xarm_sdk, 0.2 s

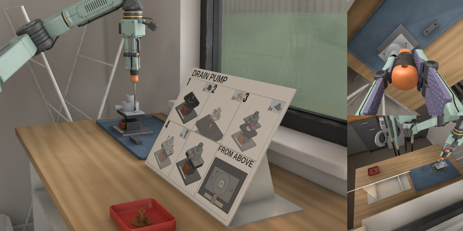R 757 -4 247, 1 0 -100, -82 -57 0, 31. Base. Camera -21 -1272 403, 58 78 -22, 80 -60 0
arm.set_servo_cartesian([756.7, -3.8, 247.5, -179.7, -0.3, -55.4])
arm.set_gripper_position(217)
base.move(0.0, 0.0, 0.0)

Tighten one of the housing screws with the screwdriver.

arm.set_servo_cartesian([756.9, -5.2, 245.5, -179.3, 0.0, -84.4])
arm.set_gripper_position(0)
base.move(-0.1, 0.0, 0.0)
